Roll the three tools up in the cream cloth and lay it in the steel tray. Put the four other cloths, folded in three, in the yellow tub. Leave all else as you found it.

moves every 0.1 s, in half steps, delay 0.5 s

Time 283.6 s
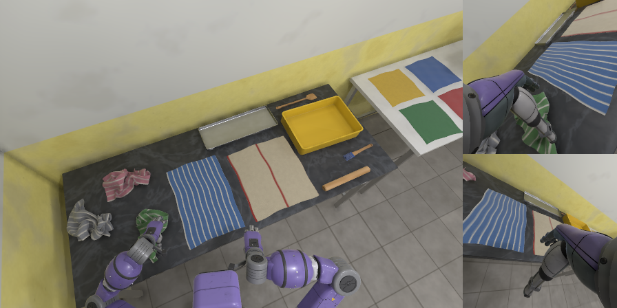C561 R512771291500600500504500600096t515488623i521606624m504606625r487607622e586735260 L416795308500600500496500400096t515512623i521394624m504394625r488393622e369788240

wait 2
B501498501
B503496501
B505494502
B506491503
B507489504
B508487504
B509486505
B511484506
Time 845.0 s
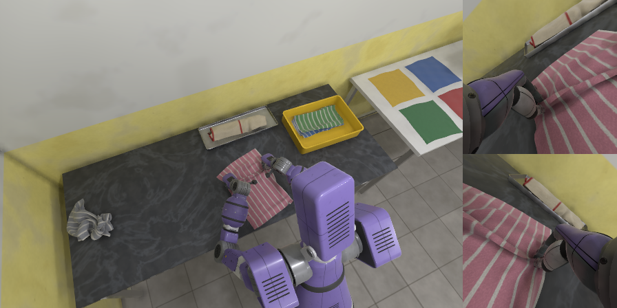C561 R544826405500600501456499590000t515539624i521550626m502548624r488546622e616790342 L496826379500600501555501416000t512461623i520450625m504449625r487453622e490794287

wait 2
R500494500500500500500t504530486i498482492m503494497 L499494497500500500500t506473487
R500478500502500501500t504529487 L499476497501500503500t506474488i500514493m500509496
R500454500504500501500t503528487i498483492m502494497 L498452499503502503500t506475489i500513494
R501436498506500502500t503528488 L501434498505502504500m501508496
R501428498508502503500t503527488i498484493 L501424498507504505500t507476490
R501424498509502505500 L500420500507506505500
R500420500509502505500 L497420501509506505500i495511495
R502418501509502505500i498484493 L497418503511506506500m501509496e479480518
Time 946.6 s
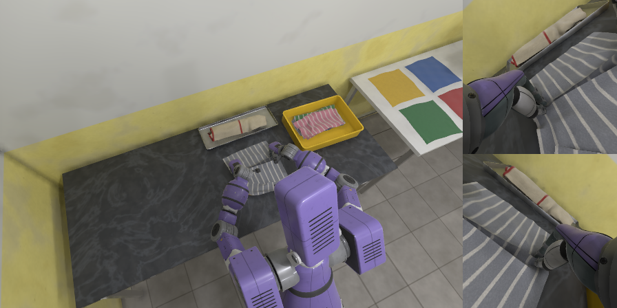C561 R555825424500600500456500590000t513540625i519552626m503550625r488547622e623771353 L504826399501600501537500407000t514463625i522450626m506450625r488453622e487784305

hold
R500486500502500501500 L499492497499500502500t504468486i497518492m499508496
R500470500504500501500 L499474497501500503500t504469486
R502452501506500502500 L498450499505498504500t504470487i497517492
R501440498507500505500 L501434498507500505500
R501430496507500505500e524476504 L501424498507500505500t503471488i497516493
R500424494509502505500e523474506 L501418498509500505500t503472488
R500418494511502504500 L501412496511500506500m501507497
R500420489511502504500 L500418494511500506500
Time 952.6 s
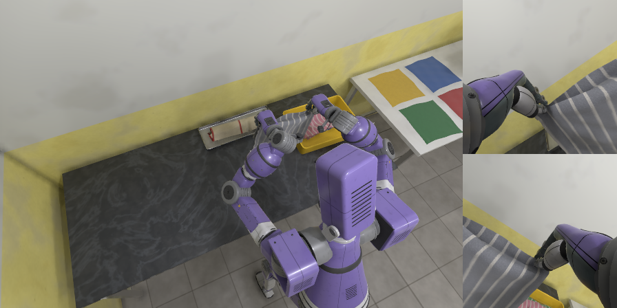C561 R586723430485588544470453583000t513540625i519552626m503550625r488547622e662739384 L534724412484588544529547417000t516462625i524451625m505451625r488453622e505745341

B506459500
B506459500
B506460500
B506460500
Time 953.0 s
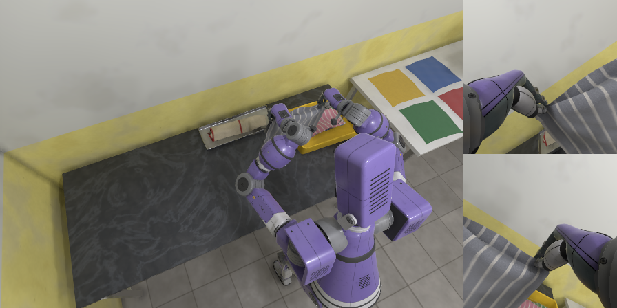C561 R601723439485588544470453583000t513540625i519552626m503550625r488547622e676739393 L548724420484588544529547417000t516462625i524451625m505451625r488453622e520745349

B506460500
B505461500
B505461500
B505463500
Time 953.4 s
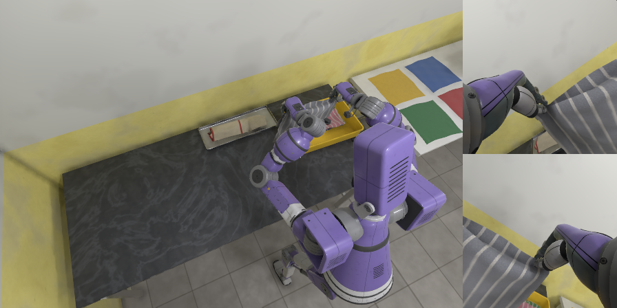C561 R616723448484588544470453583000t513540625i519552626m503550625r488547622e691739402 L563724429484588544530547417000t516462625i524451625m505451625r488453622e535745358

B506464500
B505465500
B505467500
B505468500
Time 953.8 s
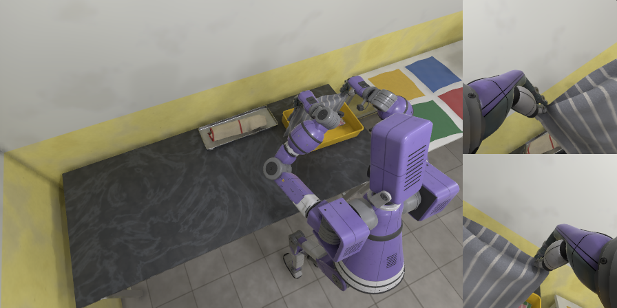C561 R631723456485588544470453583000t513540625i519552626m503550625r488547622e706739410 L578724438484588544530547417000t516462625i524451625m505451625r488453622e550745367

B504470500
B504471500
B504474500
B504475500
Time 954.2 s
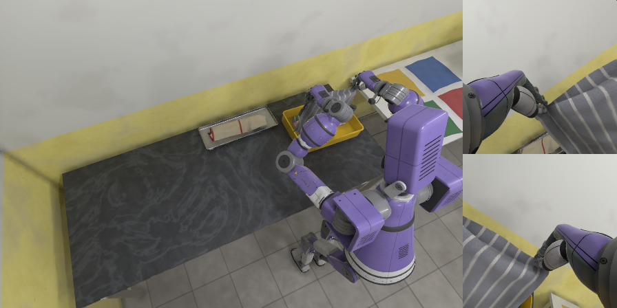C561 R644724464485588544470453583000t513540625i519552626m503550625r488547622e720739418 L592724446484588544530547417000t516462625i524451625m505451625r488453622e563745374

B503477500
B503481500
B502483500
B502485500
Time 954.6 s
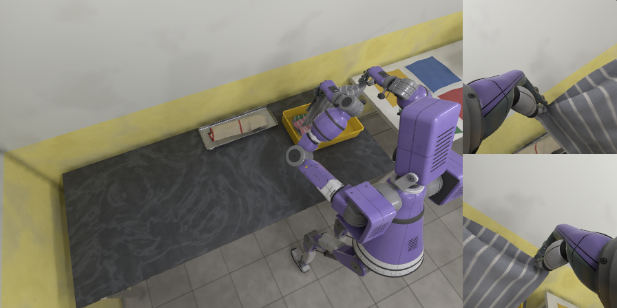C561 R655723471484588544470453583000t513540625i519552626m503550625r488547622e730739424 L603724452484588544530547417000t516462625i524451625m505451625r488453622e574745381

B502487500
B502490500
B501493500
B500496500
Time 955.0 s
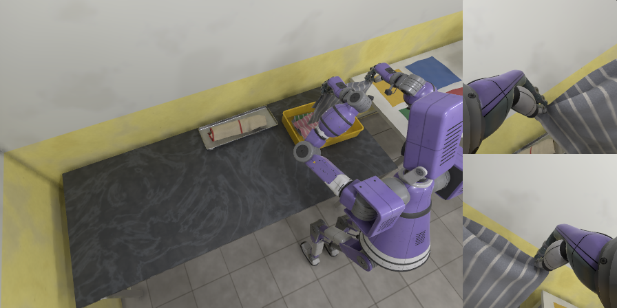C561 R664723475484588544470453583000t513540625i519552626m503550625r488547622e738739429 L611724457484588544530547417000t516462625i524451625m505451625r488453622e582745385

hold
hold
hold
hold
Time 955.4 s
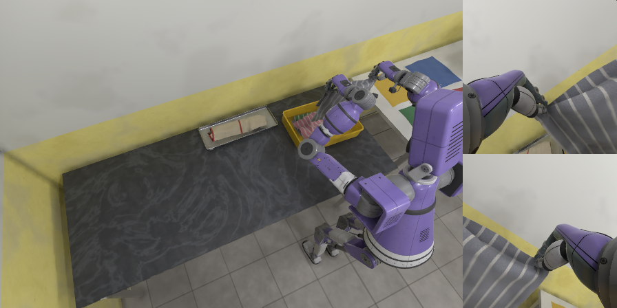C561 R668723478484588544470453583000t513540625i519552626m503550625r488547622e742739431 L615724460484588544530547417000t516462625i524451625m505451625r488453622e586745387

hold
hold
hold
hold
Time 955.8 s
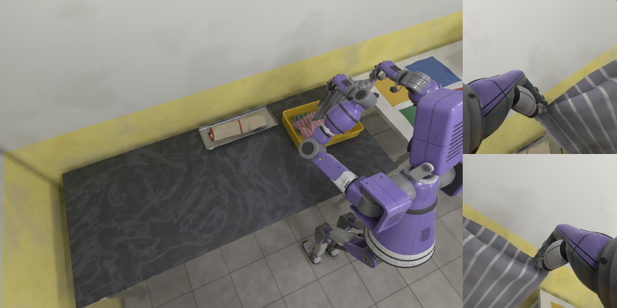C561 R668723478484588544470453583000t513540625i519552626m503550625r488547622e742739431 L616724459484588544530547417000t516462625i524451625m505451625r488453622e586745387

hold
hold
hold
R499510502 L500508500
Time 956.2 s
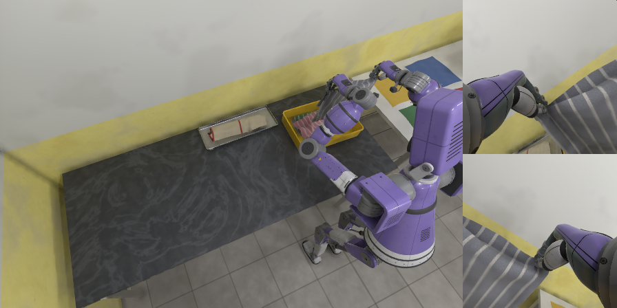C561 R668723478485588544470453583000t513540625i519552626m503550625r488547622e742739431 L616724460484588544530547417000t516462625i524451625m505451625r488453622e586745387

R500522506498498499500 L502518501498498499500
R499532510496496499500 L501530503496496499500
R499540515496496499500 L503538503496496499500
R499548515496496499500 L501546503496496499500
R499552510494494498500 L502548501495494496500
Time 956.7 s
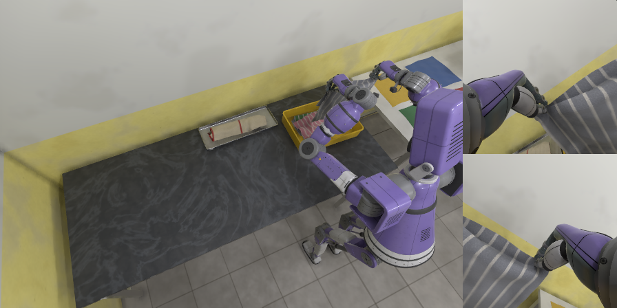C561 R668724478484588544470453583000t513540625i519552626m503550625r488547622e742740431 L616725460484588544530547417000t516462625i524451625m505451625r488453622e586746387

R500550506494496498500 L502552501495496496500
R501550504494498498500 L501554503494498498500
R499546502496498499500 L499556502
R497544501496500499500 L497556501496500499500
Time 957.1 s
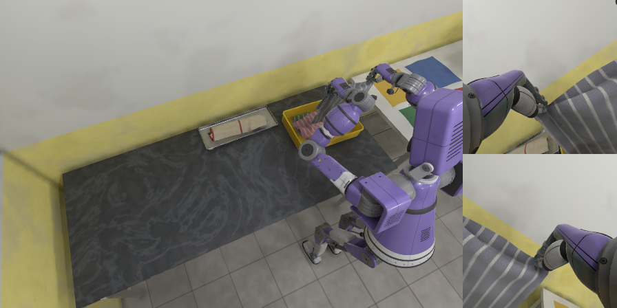C561 R668733481484590541467456583000t513540625i519552626m503550625r488547622e744744429 L616733460483590541532544416000t516462625i524451625m505451625r488453622e586750386

R499544502494500498500 L497556501494500498500e493526483
R499542504494500498500 L499552504494500498500e495520485
R493538519494500498500 L493544519494500498500
R486530533494500498500 L486534533493500495500
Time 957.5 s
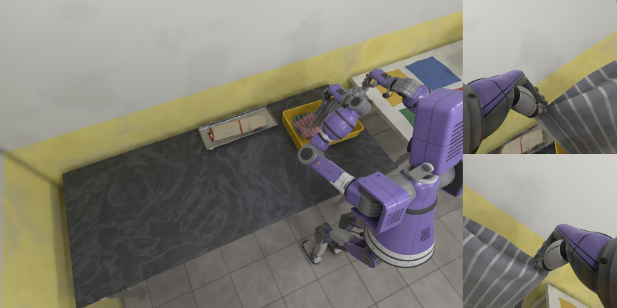C561 R668743482484591538465459584000t513540625i519552626m503550625r488547622e747749427 L616744460484591538535541416000t516462625i524451625m505451625r488453622e587757384

R481530540494500498500 L483530541495500496500
R481530542495500496500 L483532543496500499500
R484532539e478502507 L483532541496500499500
R485534537498500499500 L484532539
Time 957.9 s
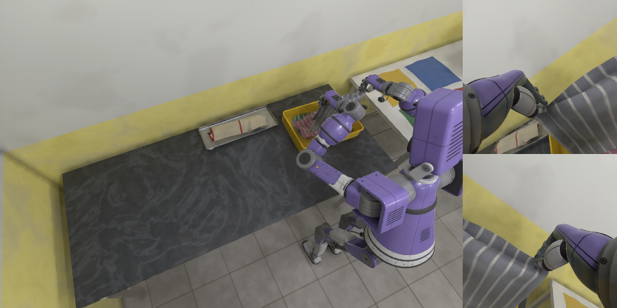C561 R667752483486593534464463586000t513540625i519552626m503550625r488547622e747752426 L616755462485593534535537414000t516462625i524451625m505451625r488453622e586762381

R485536537496500499500 L485536537498502499500
R485538537496502499500 L483538536496502499500
R485536537498502499500 L482536538
R485538537498500499500 L484536539499500497500
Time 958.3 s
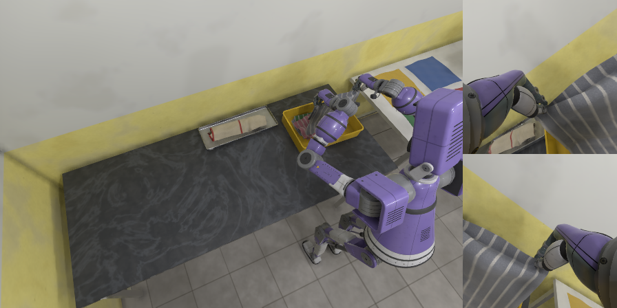C561 R664758492488595530464467587000t513540625i519552626m503550625r488547622e741753428 L612762470487595530536532413000t516462625i524451625m505451625r488453622e588762382

R485534537498500499500 L484534539498500499500
R485534537498502499500 L484532539498502499500
R483534536498502499500 L484532539
R483534536 L482534538498502499500
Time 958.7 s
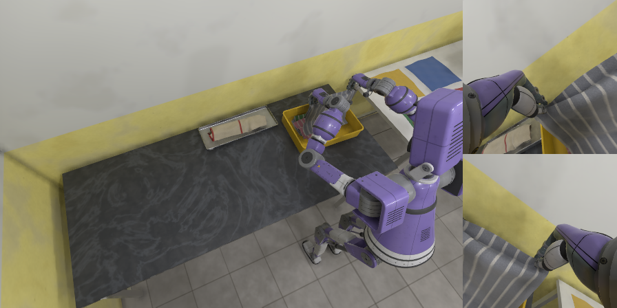C561 R660766500489595528464470588000t513540625i519552626m503550625r488547622e736755429 L609770478488595528536530412000t516462625i524451625m505451625r488453622e590762383

R485532537500502500500 L483534541498502499500
R487532536498502499500 L483530541
R486528533498502499500 L485526537501502498500
R487524529 L487524531
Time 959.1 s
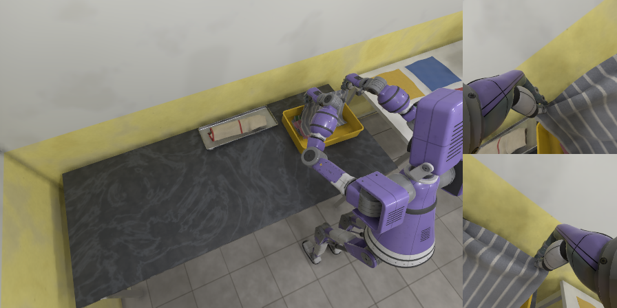C561 R657774508490596526464472589000t513540625i519552626m503550625r488547622e729756430 L605777487489596526535528411000t516462625i524451625m505451625r488453622e593761385

R491518520 L490518522500500500500
R495514515500502500500 L494512517
L497506509500500500500
hold
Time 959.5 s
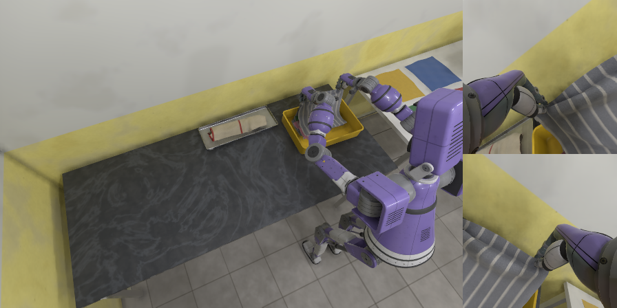C561 R654781515490597524465474590000t513540625i519552626m503550625r488547622e721756431 L602784495491596525534526410000t516462625i524451625m505451625r488453622e598758389

hold
hold
R500500500
hold
